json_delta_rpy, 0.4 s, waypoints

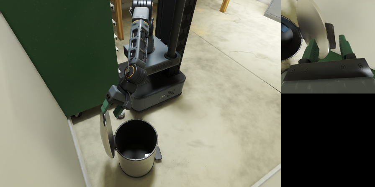R 498 492 628, 71 13 -69, 70 -20 69, 52. Camera 575 895 1198, -31 -57 -76, -88 47 1

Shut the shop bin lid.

{"arm": {"position": {"x": 15.9, "y": -0.3, "z": -32.6}, "rotation": {"roll": 0.1, "pitch": -0.6, "yaw": 0.5}}}
